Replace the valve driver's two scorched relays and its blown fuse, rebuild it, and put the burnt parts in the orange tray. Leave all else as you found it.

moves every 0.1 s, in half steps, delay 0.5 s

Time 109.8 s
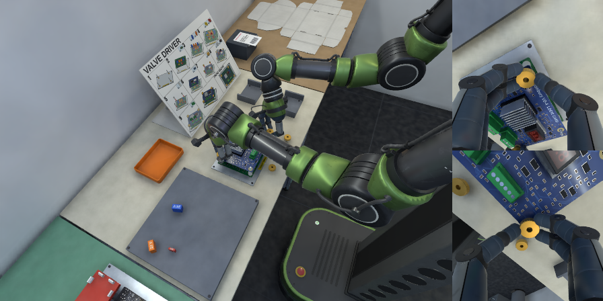C554 R529676398499600500452499588016t500484644i512516646m488516646e604607393 L485676376500600500451500587013t500516645i512486646m488485646e559607305

R501494498499646502500t500499500i500501500m500501500 L502492501503648499500
R501496498499650502500t500498501i500502501m500502501 L502496501503652499500
R500498500499652502500t500497501 L502496501504652497500i500497500m500499500
R500498500500652504500 L504496500501652498500t500501500
R500502500500646504500i500501500m500501500 L504500497499646497500m500499500
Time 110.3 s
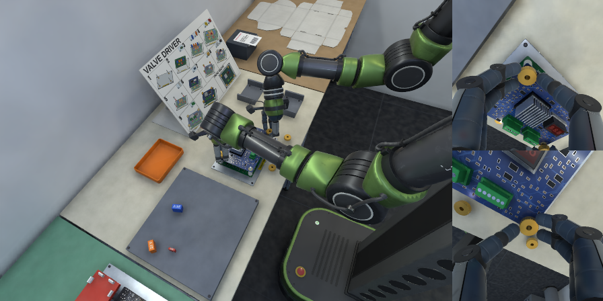C554 R528675398500600501491499600020t500481644i512519646m488519646e608608393 L485675375500600498489502599021t500521645i512483647m488481647e556607306

R500508500502638505500 L505508498499638497500
R498510499502616505500t500499500 L505510498499618497500i500499500
R498508499502578505500 L505508498499580497500
hold
R499500497
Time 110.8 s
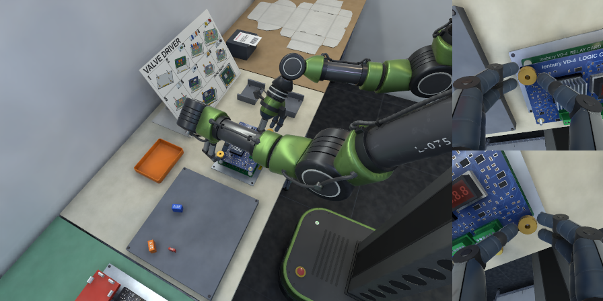C554 R528674398502600501580498560025t500479645i512520647m488520647e624610389 L485674375498600500579501561024t500521645i512480647m488480647e542600314

hold
hold
hold
hold
hold
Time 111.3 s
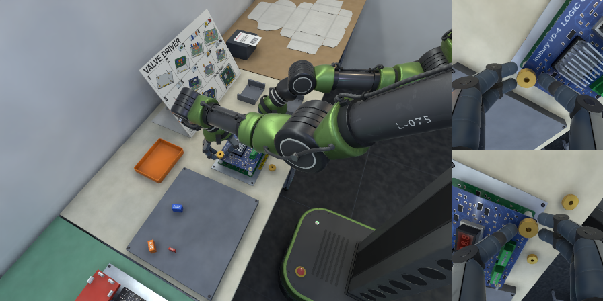C554 R528676398500600500600500502026t500478645i512521646m488521647e631610387 L486676376500600501600500503025t500522645i512479647m488479647e533592324

R503502499 L501500498
hold
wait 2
R503498499500498500500t500502500i500498500m500498500 L501498498500498500500t500498501i500503500m500503500
R503496499t500510500i500495500m500495500 L501496498498496499500t500491501i500505500m500505500
R502496501498496499500 L501496498498494499500t500496500i500505500m500505500
